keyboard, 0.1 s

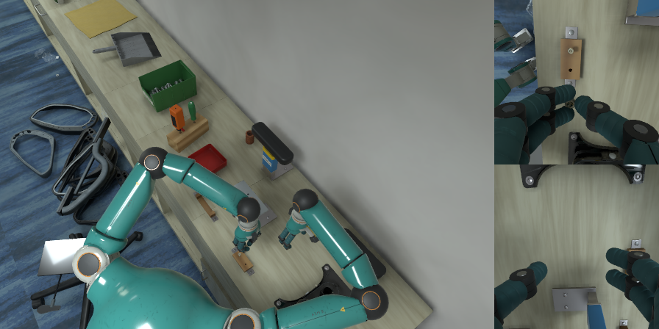R 176 1152 538, 0 100 0, -81 0 -59, 56, tips 0 -37 146, 12 36 146, -12 36 147. L 19 1189 529, 1 100 0, 82 -1 57, 0, tips 0 7 146, 12 -9 147, -12 -9 147. Base. Camera 1355, 1 81 59, 100 -1 0

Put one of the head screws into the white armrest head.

L> d3 r16 w12
